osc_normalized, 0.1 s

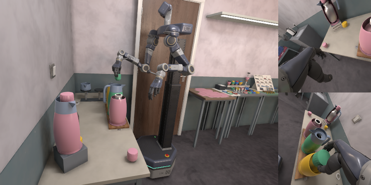R 466 -65 355, 0 0 -100, 47 88 0, 53, tips 15 11 125, 24 79 126, 6 79 125, -10 43 56, -22 42 51. L 267 417 290, 0 0 -100, -67 -74 0, 67, tips 15 -6 124, 24 -87 125, 7 -87 125, -10 -41 65, -22 -39 59. Base. Camera 676 1406 635, -28 -92 -29, -96 27 8

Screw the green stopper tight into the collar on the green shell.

[0.021, 0.075, 0.030, -0.013, 0.004, 0.092, 0.21, 0.000, 0.000, 0.000, 0.000, 0.000, 0.000, 0.000, 0.000, 0.000, 0.000, 0.000, 0.000, 0.000, 0.000, 0.000, 0.005, 0.002, -0.002, 0.000, 0.000, 0.000, -0.39, 0.000, 0.000, 0.000, 0.000, 0.000, 0.000, 0.000, 0.000, 0.000, 0.000, 0.000, 0.000, 0.000, 0.000, 0.000, 0.000, 0.000, 0.000]
